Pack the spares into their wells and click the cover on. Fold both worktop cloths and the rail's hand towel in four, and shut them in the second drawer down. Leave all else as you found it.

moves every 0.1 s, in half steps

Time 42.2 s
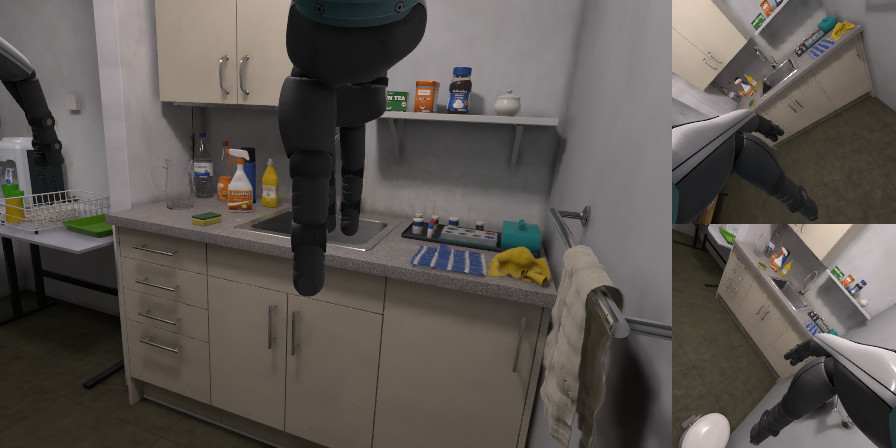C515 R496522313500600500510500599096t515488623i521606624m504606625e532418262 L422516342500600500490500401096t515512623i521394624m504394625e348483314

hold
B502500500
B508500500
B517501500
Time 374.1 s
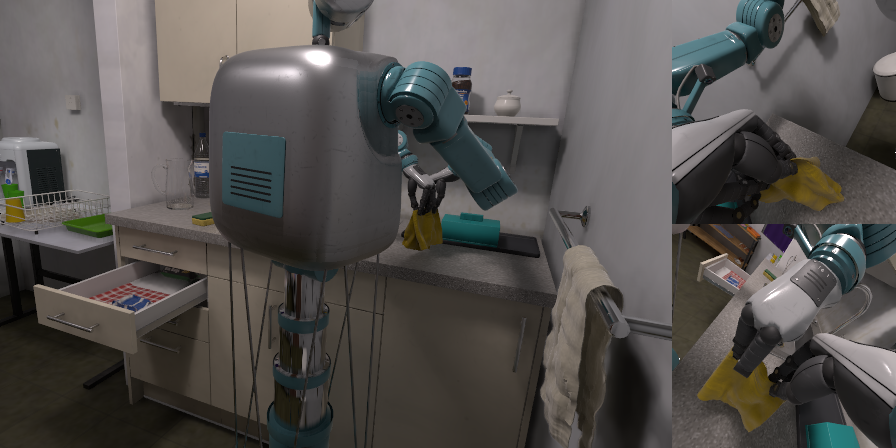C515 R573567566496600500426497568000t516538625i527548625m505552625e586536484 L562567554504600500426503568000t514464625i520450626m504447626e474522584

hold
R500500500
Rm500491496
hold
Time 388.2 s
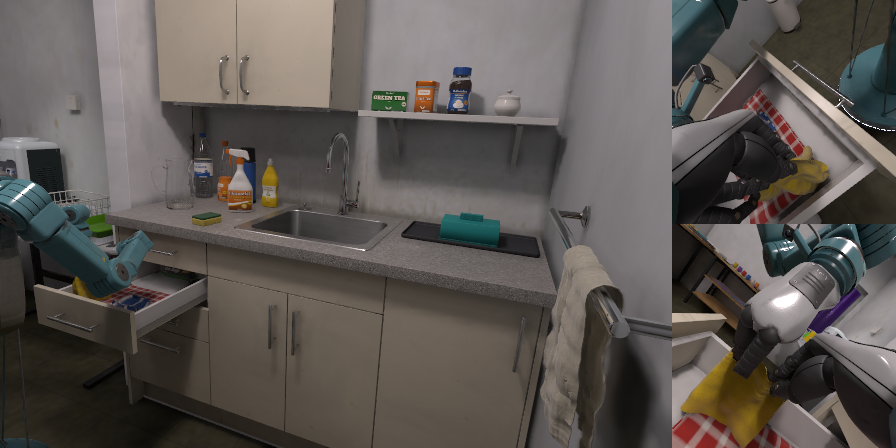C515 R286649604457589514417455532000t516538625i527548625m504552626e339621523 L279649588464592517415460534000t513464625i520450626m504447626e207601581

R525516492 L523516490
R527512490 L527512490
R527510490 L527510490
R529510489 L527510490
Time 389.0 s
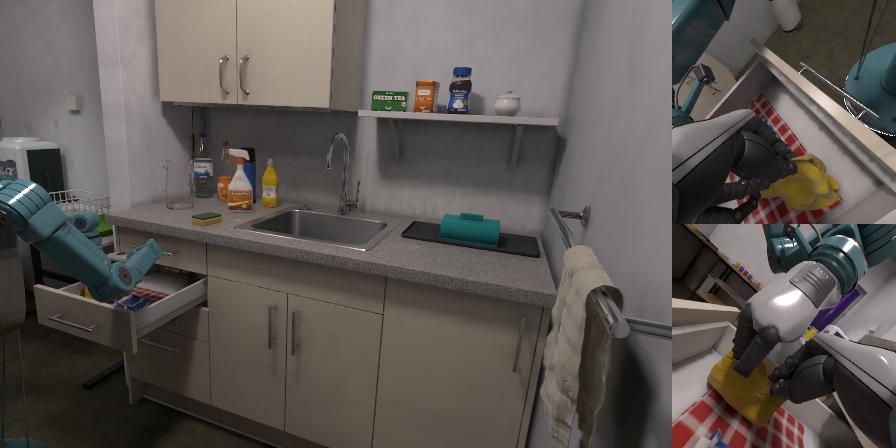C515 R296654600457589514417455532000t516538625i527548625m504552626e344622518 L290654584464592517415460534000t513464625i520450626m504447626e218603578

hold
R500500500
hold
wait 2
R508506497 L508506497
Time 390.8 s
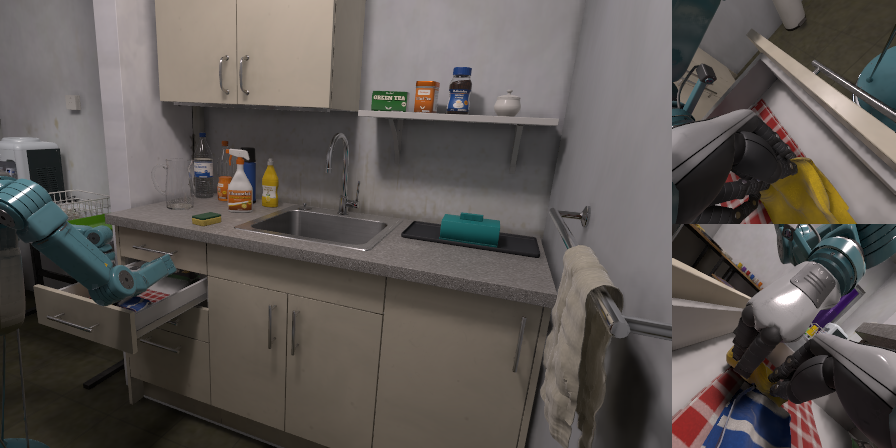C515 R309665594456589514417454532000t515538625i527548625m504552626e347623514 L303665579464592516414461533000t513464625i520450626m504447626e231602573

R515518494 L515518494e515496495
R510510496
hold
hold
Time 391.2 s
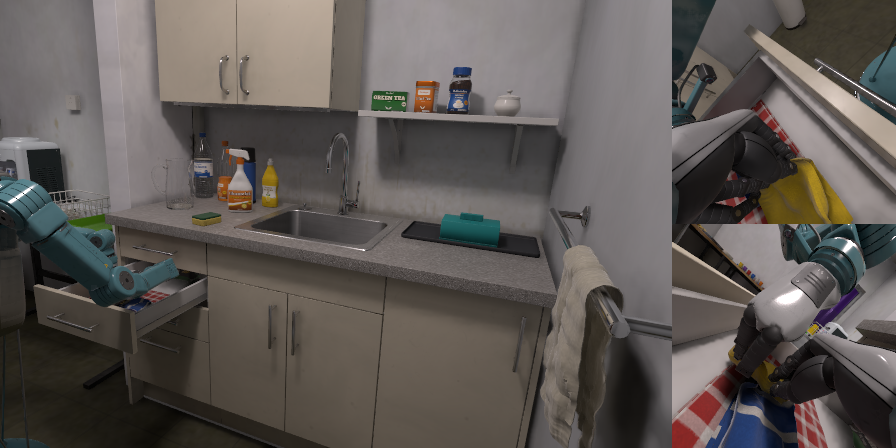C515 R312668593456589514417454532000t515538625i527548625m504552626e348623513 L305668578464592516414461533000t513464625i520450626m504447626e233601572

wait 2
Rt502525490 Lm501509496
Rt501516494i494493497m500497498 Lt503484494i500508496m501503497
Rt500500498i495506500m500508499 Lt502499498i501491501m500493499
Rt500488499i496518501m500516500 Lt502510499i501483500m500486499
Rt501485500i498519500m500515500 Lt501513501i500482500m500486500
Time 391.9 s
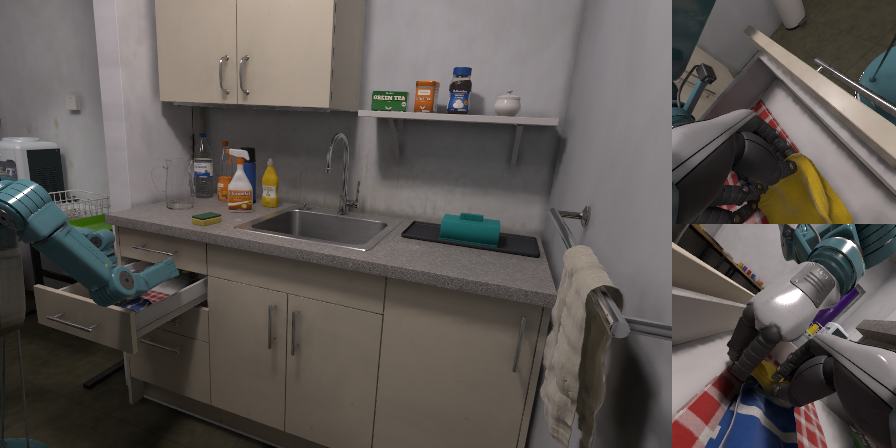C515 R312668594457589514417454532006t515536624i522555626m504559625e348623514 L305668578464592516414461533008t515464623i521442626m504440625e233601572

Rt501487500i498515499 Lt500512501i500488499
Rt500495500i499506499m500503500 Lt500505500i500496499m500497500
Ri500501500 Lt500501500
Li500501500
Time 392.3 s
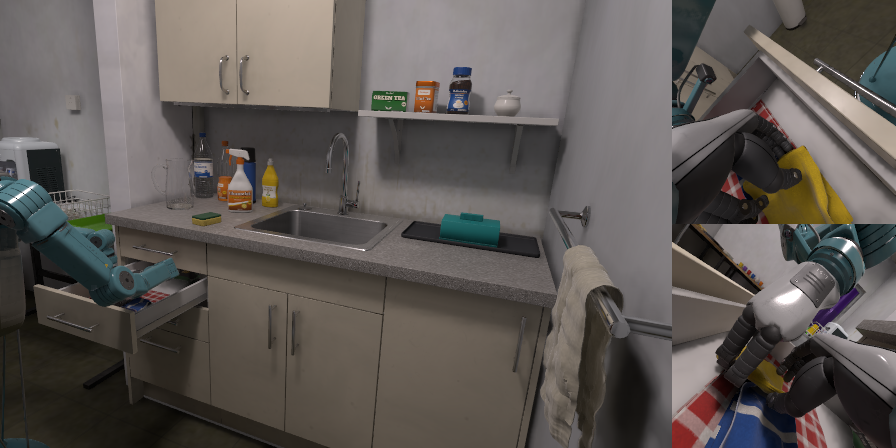C515 R312668593457589514417454532029t515525624i521569625m504569625e348623514 L305668578464592516414461533028t515475624i521432625m504432625e233601572

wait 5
R500498500 L502498500
R504490499 L506490497
R508478499500502498500 L509478494500502500500e505482507
R510466498497502496500 L509464492499502496500e501472518
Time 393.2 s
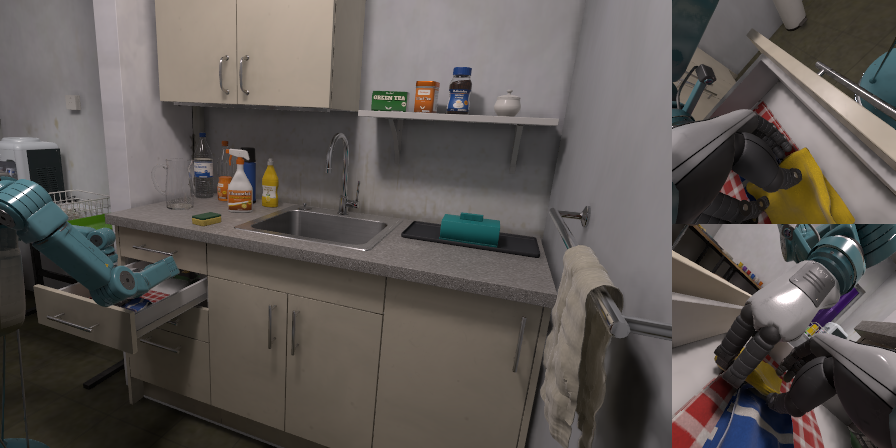C515 R312665593457589514417455532029t515525624i521569625m504569625e349623513 L306665577465592516414461534028t515475624i521432625m504432625e234600573

R510456498497502492500 L507456495499502494500
R506452501496500488500 L504452497496500490500
R500450502494500485500 L500452500494500487500e472482527
R496450503493500483500 L496450503493500483500e465476532
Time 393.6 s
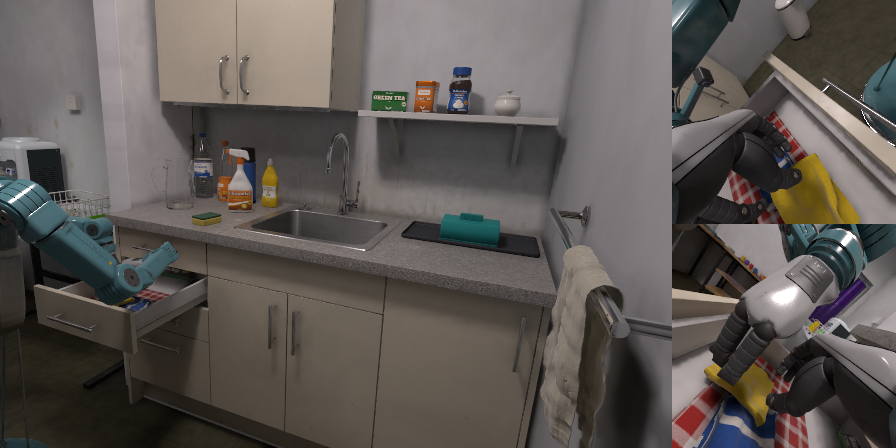C515 R314656593464593511414463534029t515525624i521569625m504569625e353620512 L308656576471595515412468535028t515475624i521432625m504432625e230595578

R496450501493500483500 L494450503493500481500e462480526
R496450501493500483500 L496450501491500481500e463488520
R496450503493500483500 L496452501491500483500
R496452503493500483500 L496452503493500483500
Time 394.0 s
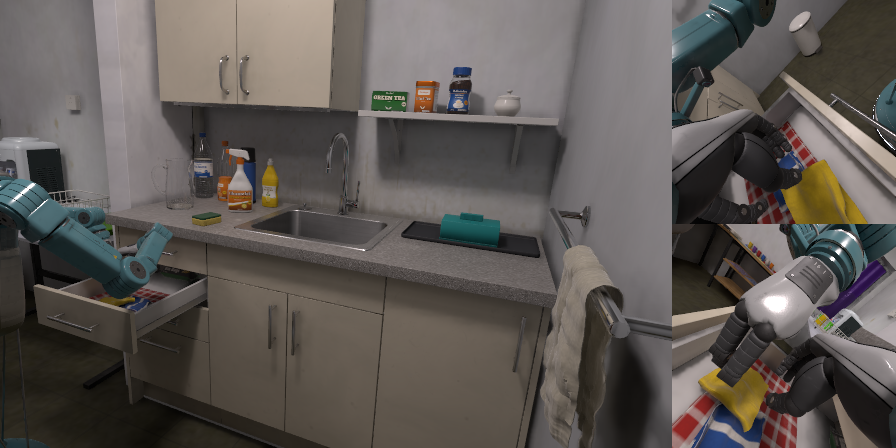C515 R313645593477597507410476536029t515525624i521569625m504569625e357616516 L307645577484598509409482536028t515475624i521432625m504432625e222592583

R496452503493500483500 L496454503493500483500
R496460501494500485500 L496462501494500485500
R496472501494500489500 L496472501494500489500
R498484500 L498486500
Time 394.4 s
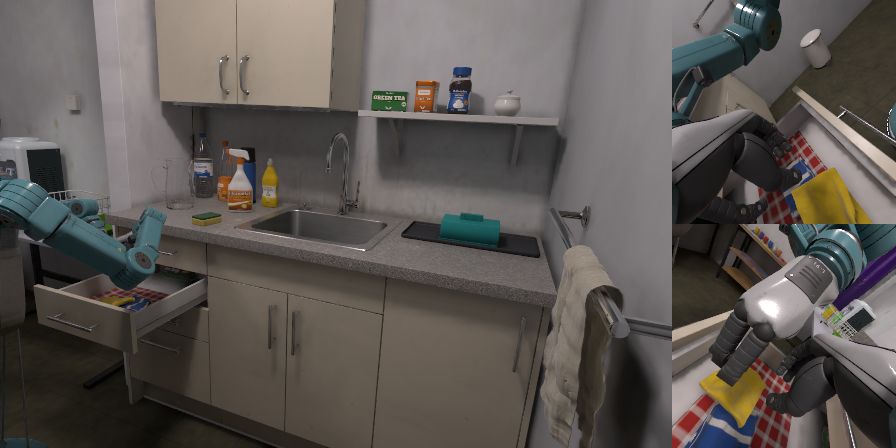C515 R313637593487599503408487537029t515525624i521569625m504569625e358612521 L307637577494600505407493537028t515475624i521432625m504432625e216592585

hold
L500500500
hold
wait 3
R498502500
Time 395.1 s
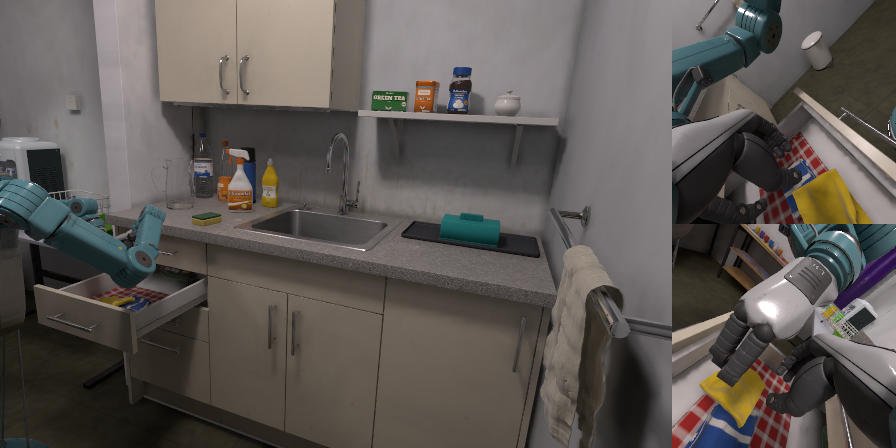C515 R313636593488599502408488537029t515525624i521569625m504569625e358612521 L307636577496600504407494537028t515475624i521432625m504432625e216592585

hold
hold
hold
R500496500 L500498500
R500492500e502490500 L500492500e499496496
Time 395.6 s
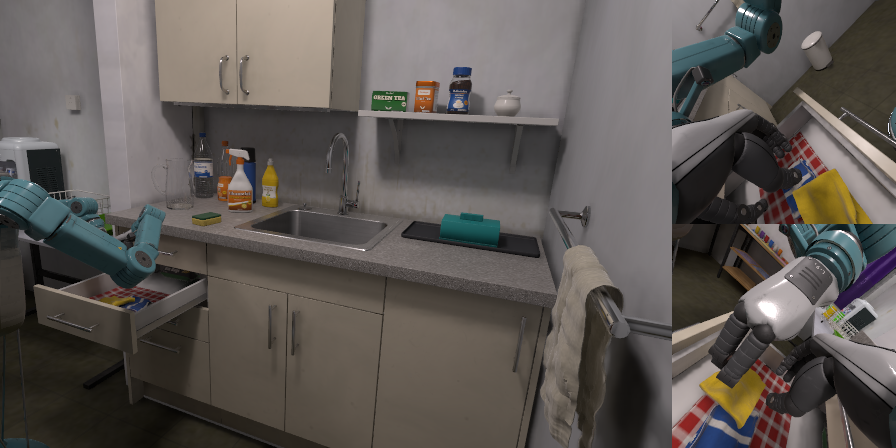C515 R313636593488599502408488537029t515525624i521569625m504569625e358612521 L307636577496600504407494537028t515475624i521432625m504432625e216592585

R500484500e500480498 L500484500e501492492
R500476500502498500500e498472498 L502476498502500500500e502484488
R500470500e495466497 L500472498e502476486
R500464500e493458495 L500464500e501468484
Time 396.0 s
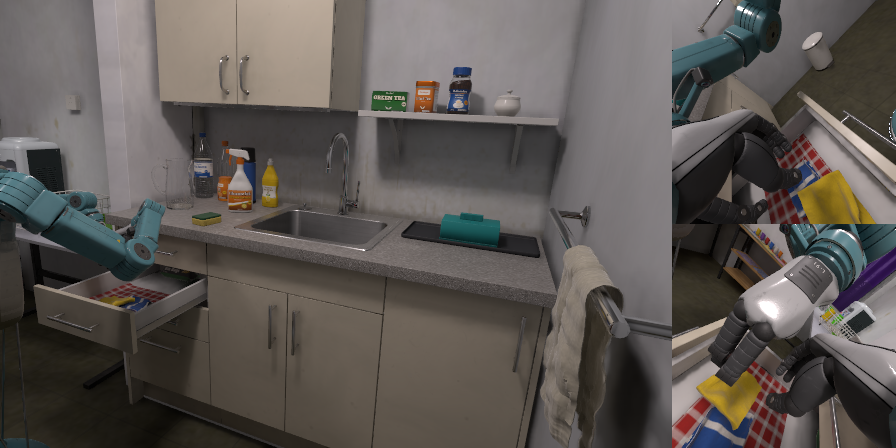C515 R313630594488599503408488536029t515525624i521569625m504569625e358606521 L307630577496600505407494537028t515475624i521432625m504432625e216588582

R500458500e493452495 L500458500e501462482
R500452498e493448497 L500452500e501458484
R500446500e494448499 L500446500e502456486
R500452500e493450497 L500452500e502458486
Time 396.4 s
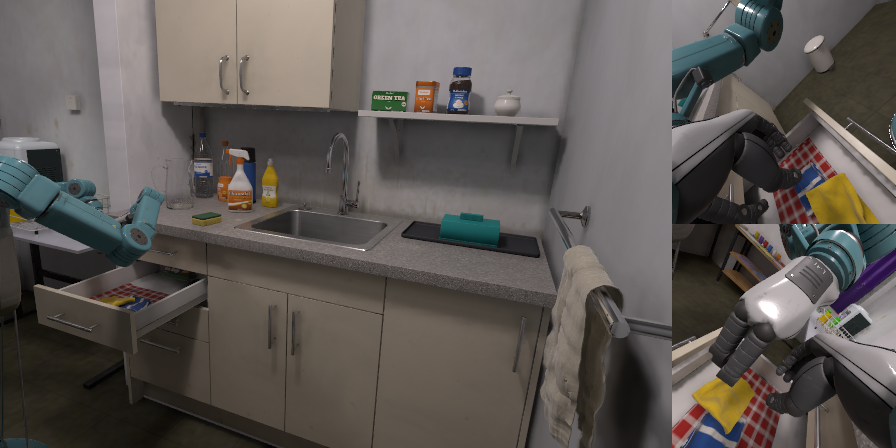C515 R313619594488599503408488536029t515525624i521569625m504569625e356595520 L307619577496600505407494537028t515475624i521432625m504432625e217579579

R500458500e493452495 L500460500e501460484
R500458500e491452495 L500458500e502458486
R500458500e491452497 L500456500e502456486
R500458500e493452497 L500458500e502458486
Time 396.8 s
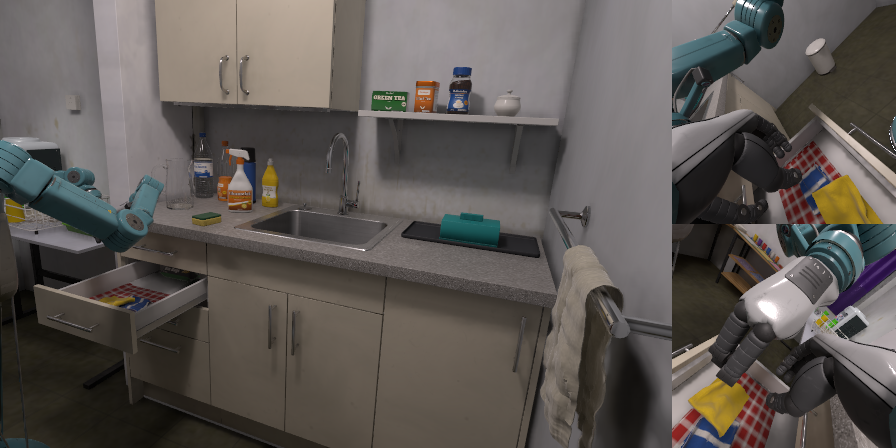C515 R313610593488599502408488536029t515525624i521569625m504569625e355585520 L307610577496600505407494537028t515475624i521432625m504432625e217570576

R500460500e493454495 L500460500e502460486
R500458500e493454497 L500458500e502458488
R500460500e493454497 L500460500e502458488
R500460500e493454497 L500462500e502460488
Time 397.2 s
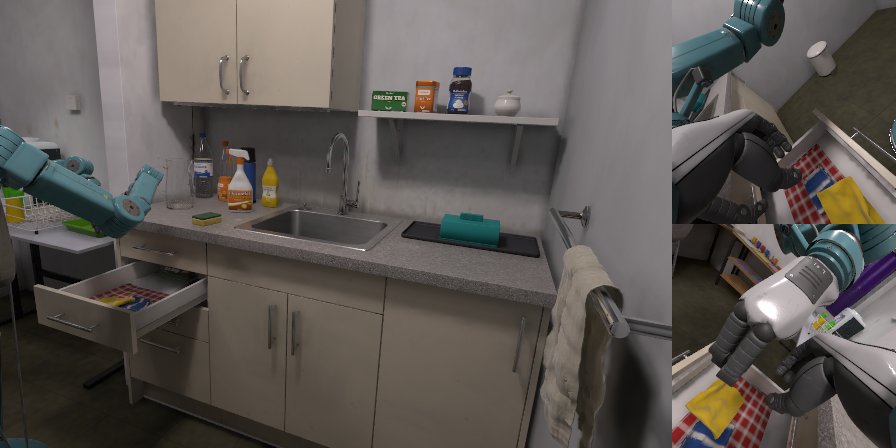C515 R313601593488599502408488536029t515525624i521569625m504569625e353575519 L307602577496600505407494537028t515475624i521432625m504432625e218561573

R500462500e491456497 L500462500e502460488
R500462500e491456497 L500460500e502458488
R500458500e493454497 L500458500e502458488
R500458500e493454497 L500458500e502458489
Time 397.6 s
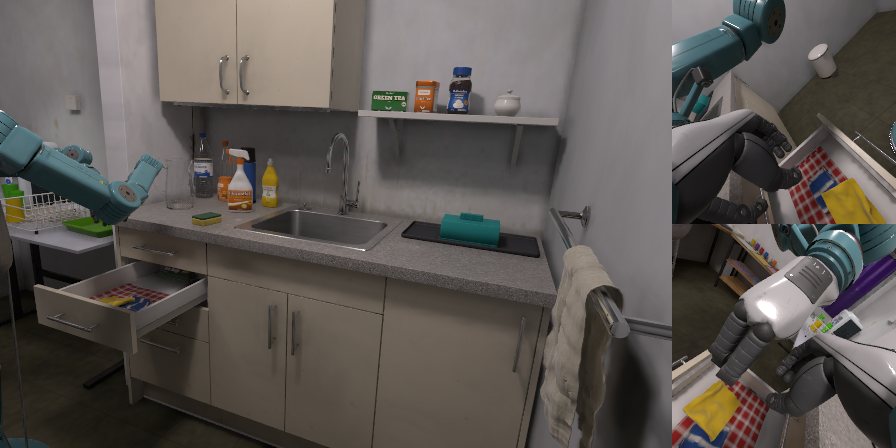C515 R313593593488599502408488536029t515525624i521569625m504569625e352565519 L307593577496600505407494537028t515475624i521432625m504432625e218552570

R500460500e493454497 L500460500e502458489
R500462500e493454497 L500460502e502458489
R500458500e494454499 L500458500e502458489
R500458500e494454499 L500458500e502460489
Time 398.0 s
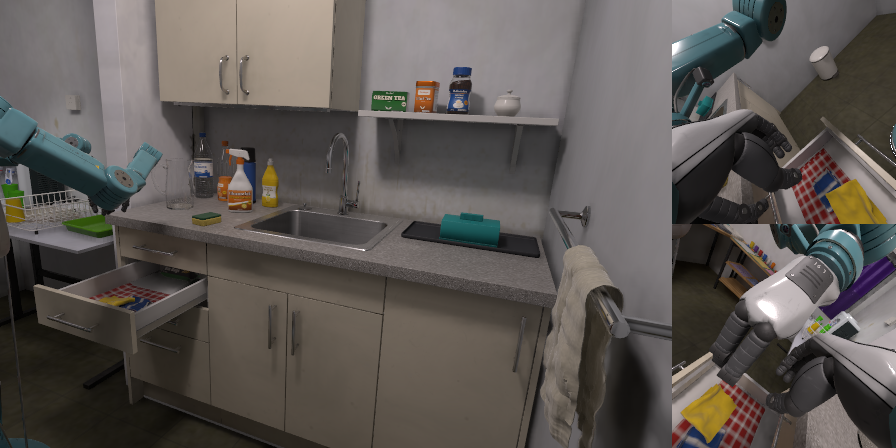C515 R313585593488599502408488536029t515525624i521569625m504569625e350555518 L307585577496600505407494537028t515475624i521432625m504432625e219543568

R500460500e494454499 L500460500e502460489
R500458500e494454499 L500458500e502458489
R500460500e494454499 L500460500e503458491
R500458500e494454499 L500460500e503458491
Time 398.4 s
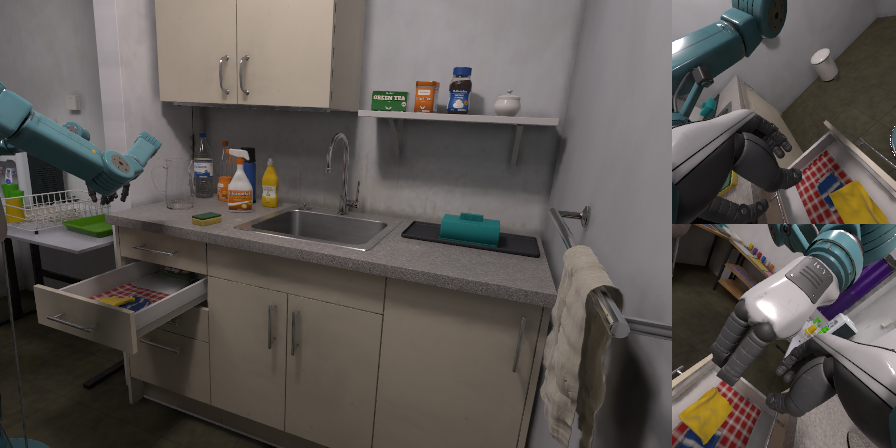C515 R313575593488599502408488536029t515525624i521569625m504569625e349545518 L307575577496600505407494537028t515475624i521432625m504432625e220535566

R500458500e494454499 L500458500e503458491
R500458500e494454499 L500458500e503458491
R500458500e496454499 L500458500e503458491
R500458500e496454499 L500458500e503460491
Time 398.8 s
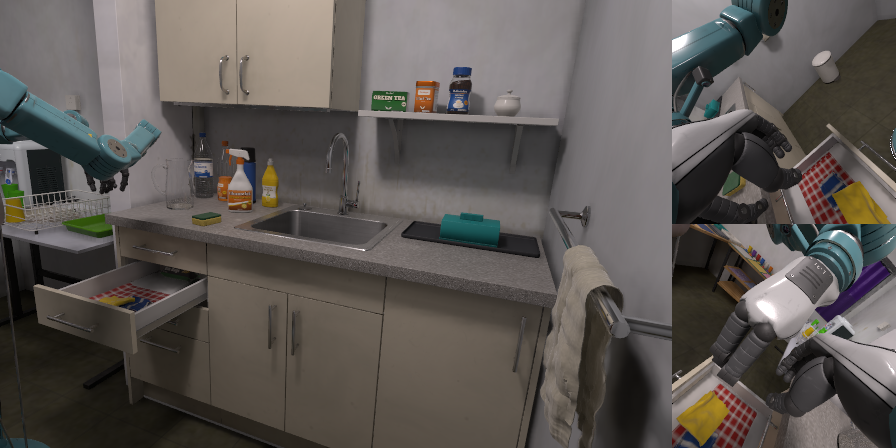C515 R313566593488599502408488536029t515525624i521569625m504569625e348535518 L307566577496600505407494537028t515475624i521432625m504432625e220526564

R500458500e494454499 L502458500e505460491
R500458500e494454499 L502458500e505458491
R500456500e494454501 L500456500e503456493
R500456500e496454501 L498456500e503458493
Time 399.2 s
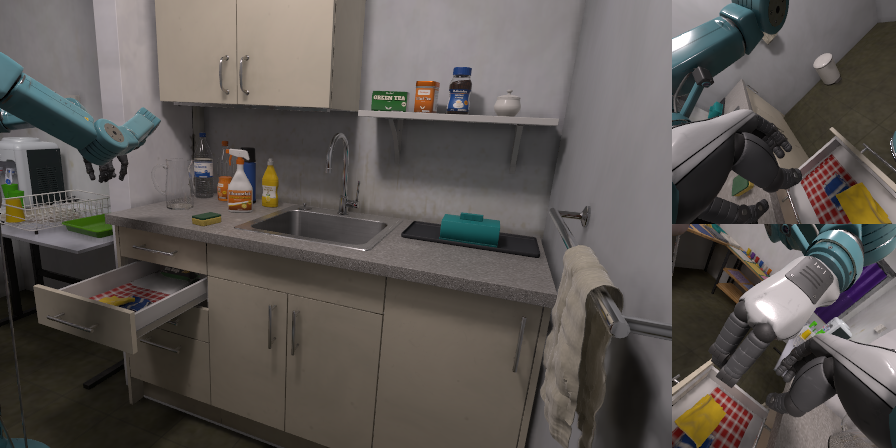C515 R313557593488599502408488536029t515525624i521569625m504569625e347526518 L307557577496600505407494537028t515475624i521432625m504432625e221517562

R500458500e496456501 L500458500e503460493
R500462502e494458501 L500464500e505464491
R500470500e492460499 L500470500e505466491
R500476500e494468499 L500476500e503474491
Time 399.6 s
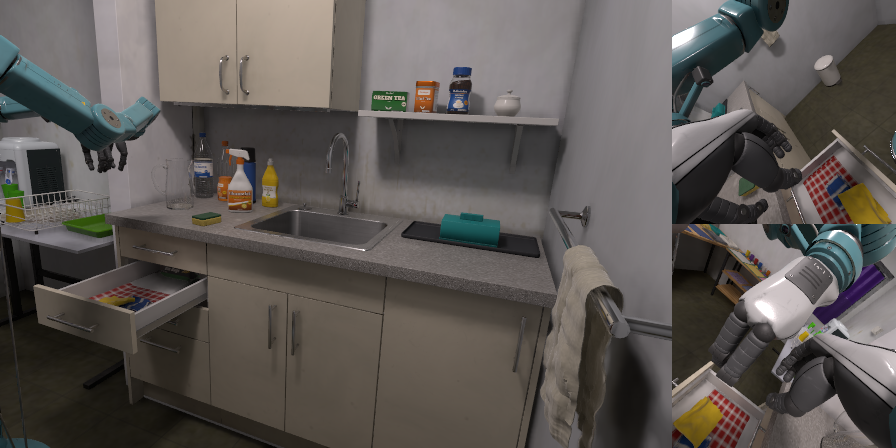C515 R313550594488599502408488536029t515525624i521569625m504569625e345517517 L307550577496600505407494537028t515475624i521432625m504432625e222509561

R500484500e496482501 L500484500e503486493
R500492500 L500492500498500500500
hold
hold
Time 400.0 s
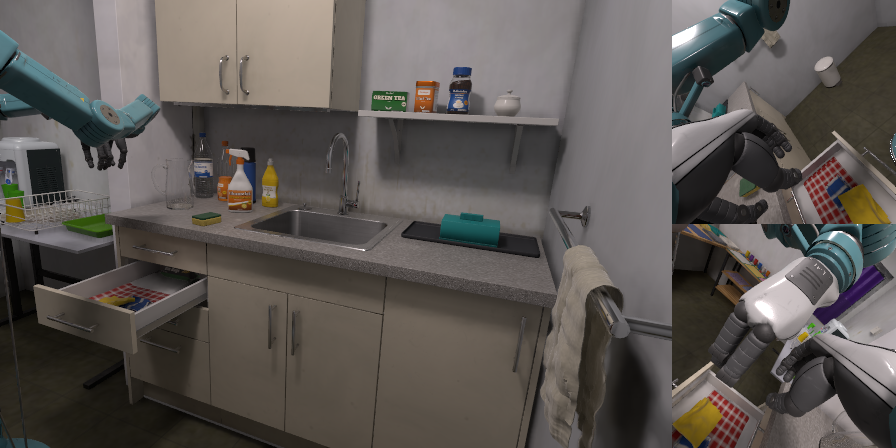C515 R313548594488599502408488536029t515525624i521569625m504569625e345514517 L307548577496600504407494537028t515475624i521432625m504432625e222507560

hold
hold
hold
R500498500498506500500t500495500i500505500m500506500 L495496505500494498500t500506500i500494500m500494500
R500494500498510502500t500494500i500507500m500507500 L487492510499488496500t500507500i500493500m500493500
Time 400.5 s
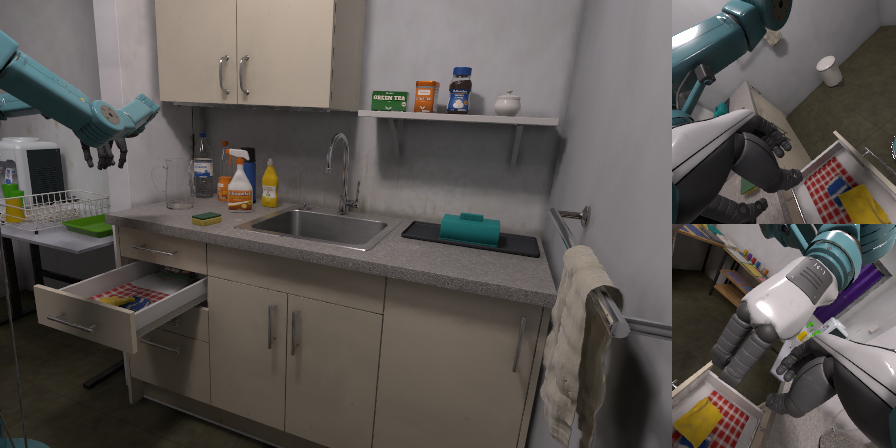C515 R313548594488599502409488539034t515523624i521571625m504572625e345514517 L306548577496600504406495534034t515477624i521429625m504428625e222507560

R502490500499514504500 L478490516497482492500
R502488500499520504500t500497500 L471488519494474491500
R502486500499524504500 L465484522492470489500
R500484500499526504500 L462484526492468489500
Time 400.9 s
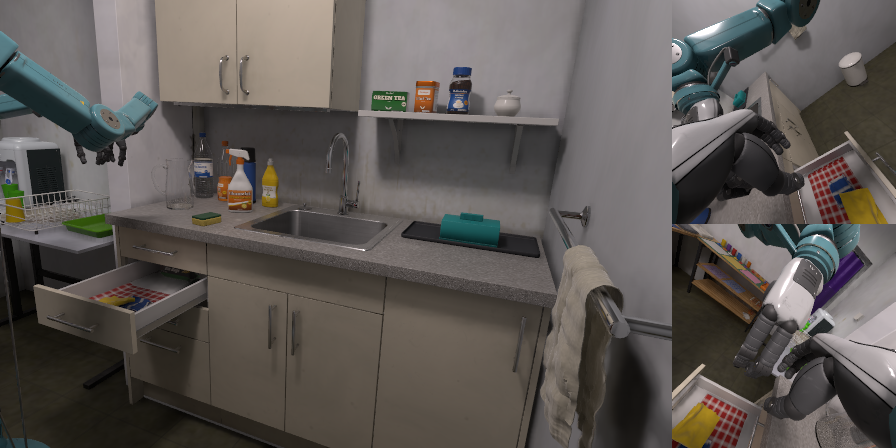C515 R313545593485599503416486552042t515519624i521576625m504575625e347517514 L300545581503600500401503516041t515481624i521425625m504425625e212511561

R502484500499528506500 L460484529494466489500
R502484500499528506500 L460484527494464489500
R502484500499528504500 L462482526492464487500
R502484500499528504500 L461484524492466487500
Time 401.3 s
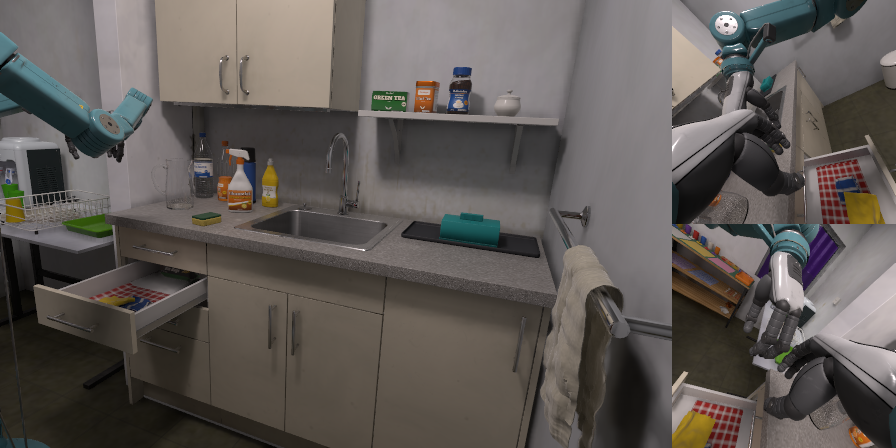C515 R313542594483598506429484569042t515519624i521576625m504575625e348520510 L292541587513599496401512489042t515481624i521425625m504425625e200515561

R502484500499528506500 L462484526494466489500
R502484498499530506500 L462484526494466489500
R500482500501534508500 L465484524494466489500
R496482501503536508500 L471484521496466488500
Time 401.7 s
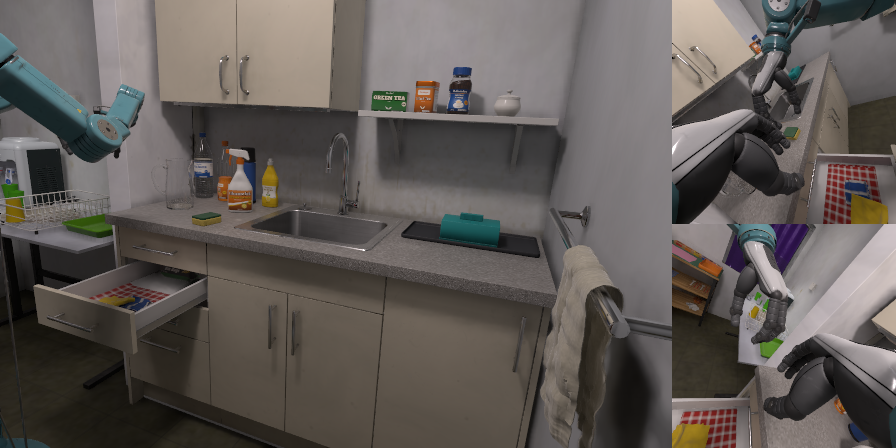C515 R313538594479597510448480583042t515519624i521576625m504575625e349523506 L284538593522598497409519464042t515481624i521425625m504425625e191518558

R492482501505536505500 L477484520500464490500
R490484500505534505500 L481484517503464491500
R488486502507532507500 L484486515503464491500
R488486502507532507500 L488486514503464491500
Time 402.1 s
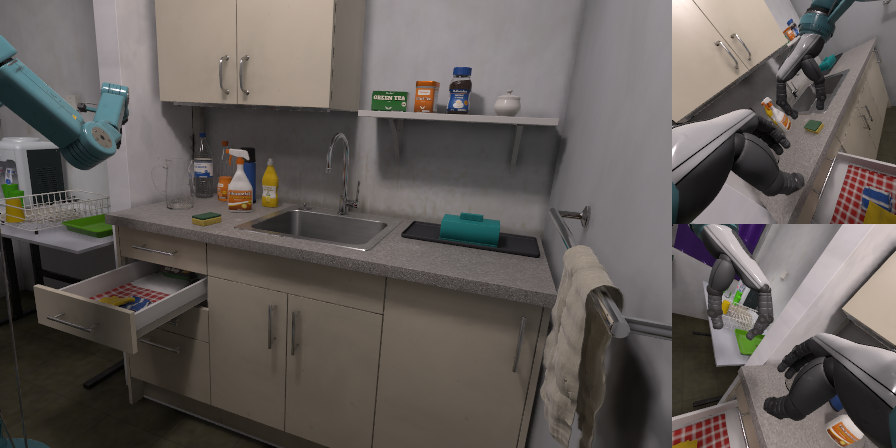C515 R311535594479596520471475592042t515519624i521576625m504575625e347527502 L281534597529596505423526442042t515481624i521425625m504425625e187522555

R486486502507532507500 L488486514503464491500
R486486502507534505500 L488486514503464491500
R486486502507534505500 L486486516502464489500
R486486502507532505500 L486486514502464489500
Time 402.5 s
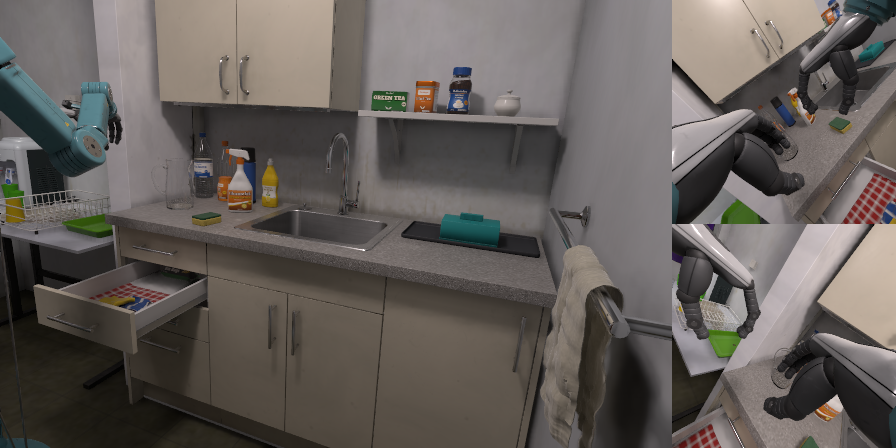C515 R309531595481594530496469595042t515519624i521576625m504575625e341532500 L278531600533593514443532424042t515481624i521425625m504425625e187526551

R486486502507532505500 L486486514503464491500
R486486502507532505500 L488484514503466491500
R488486500507530505500e472510501 L490488514503468493500
R490488502507526505500e488502502 L492490511503472493500
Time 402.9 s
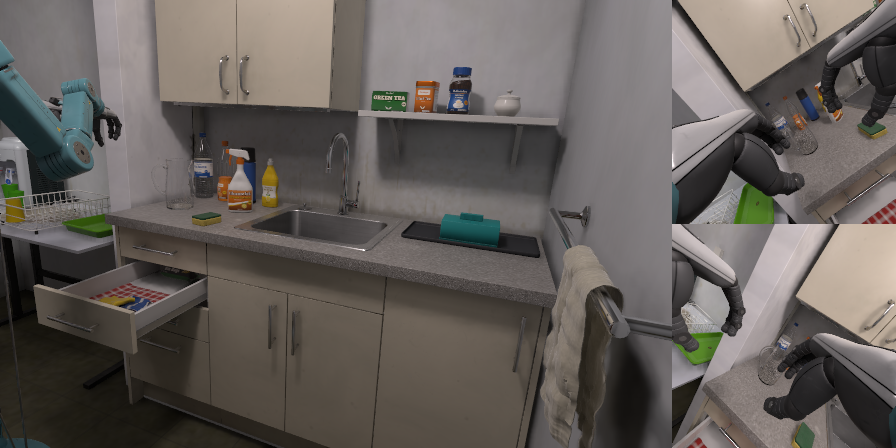C515 R306528596485591539519464592042t515519624i521576625m504575625e333535500 L276528604534591524466536413042t515481624i521425625m504425625e191530547

R494492501505518503500e499498504 L493492509503478495500
R496494501502512502500e501496504 L495494507502486498500
L498496502502492498500
R498500500500502500500
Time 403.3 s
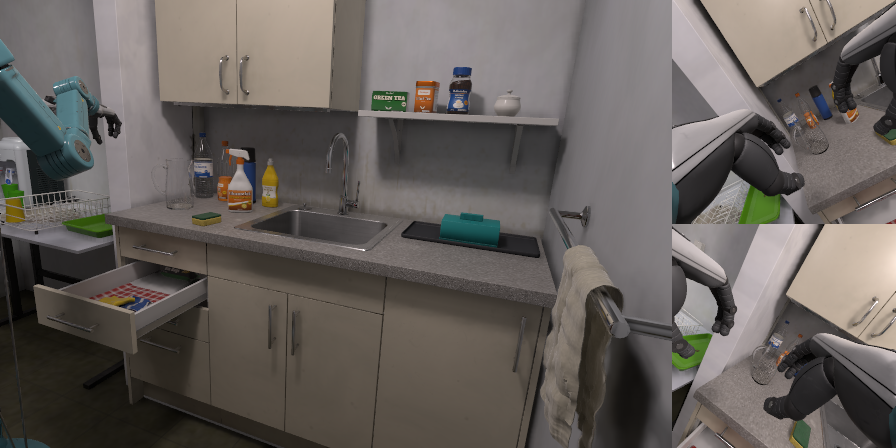C515 R305527596487590541526463589042t515519624i521576625m504575625e333534501 L275527605534590529475538411042t515481624i521425625m504425625e194531546

L500502500500500500500
L500500500
B500499499
B501495495
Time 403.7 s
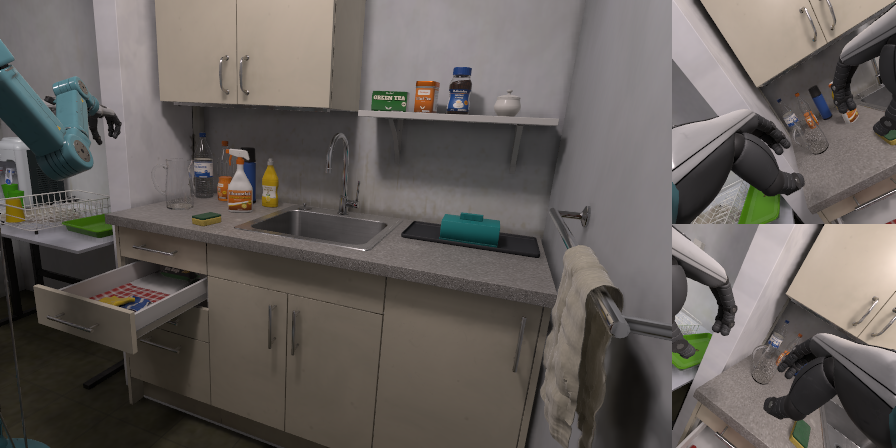C515 R306527596487590541527463589042t515519624i521576625m504575625e333535500 L275527605534590528475538411042t515481624i521425625m504425625e194531545

B503489486
B504481475
R506500501 B506472464
B507465455
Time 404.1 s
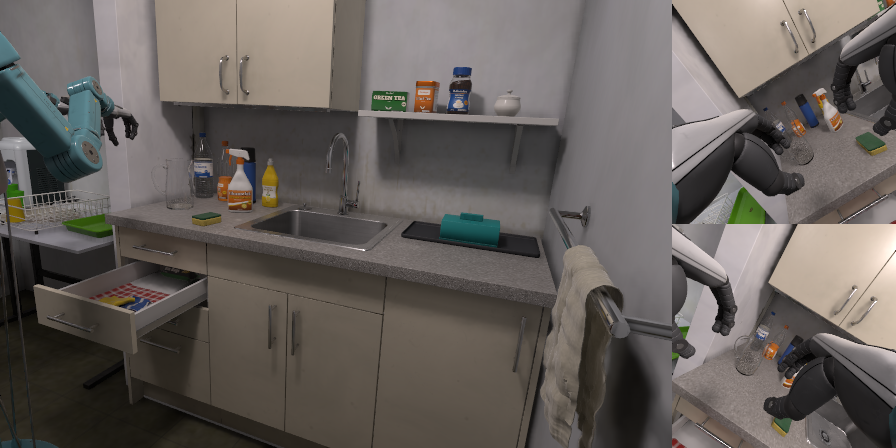C515 R326527590491590542534463586042t515519624i521576625m504575625e343535494 L296527601536590525467538414042t515481624i521425625m504425625e207531549

B508459447
B508453440
B509449434
B509445429
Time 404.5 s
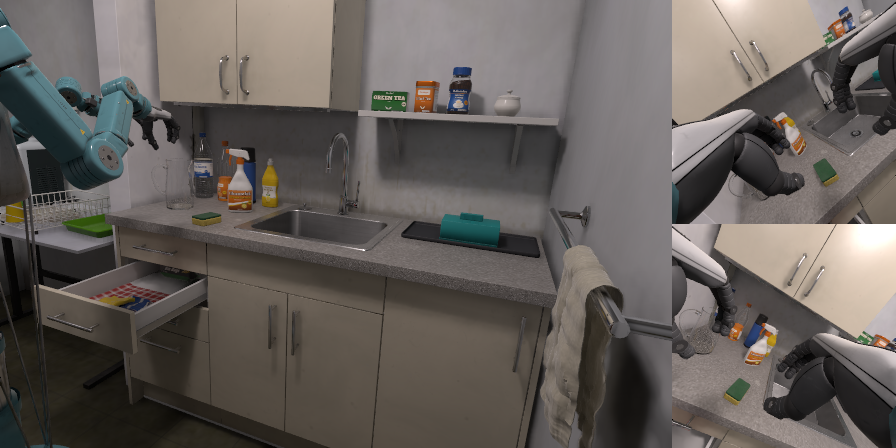C515 R368527570499590543550463578042t515519624i521576625m504575625e365534474 L341527587540590518451538422042t515481624i521425625m504425625e242531553

B510442425
B510441423
B510440423
B509441424
